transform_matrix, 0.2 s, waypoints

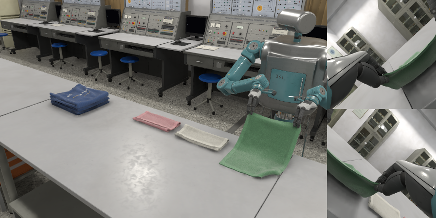R 534 -60 965, 54 4 -84, 84 5 54, 0, tips 17 35 125, 22 48 125, 5 46 125. L 534 167 964, 54 -4 -84, -84 6 -55, 0, tips 16 -33 125, 22 -48 125, 4 -46 125. Base. Camera 1854 376 1598, -72 -55 -42, -61 79 0
right matrix: -0.062 0.841 0.537 0.534 0.998 0.048 0.040 -0.060 0.008 0.538 -0.843 0.965; gripper: 0.000; thumb: 0.017 0.035 0.125; index: 0.022 0.048 0.125; middle: 0.005 0.046 0.125
left matrix: -0.070 -0.836 0.544 0.534 -0.998 0.059 -0.038 0.167 -0.001 -0.546 -0.838 0.964; gripper: 0.000; thumb: 0.016 -0.033 0.125; index: 0.022 -0.048 0.125; middle: 0.004 -0.046 0.125
base: 0.000 0.000 0.000

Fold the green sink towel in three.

right matrix: -0.070 0.901 0.429 0.531 0.998 0.061 0.034 -0.061 0.005 0.430 -0.903 1.008; thumb: 0.020 0.071 0.107; index: 0.018 0.025 0.112; middle: 0.005 0.036 0.119
left matrix: -0.071 -0.896 0.439 0.531 -0.998 0.063 -0.031 0.167 0.000 -0.440 -0.898 1.008; thumb: 0.020 -0.068 0.107; index: 0.017 -0.024 0.112; middle: 0.006 -0.035 0.118
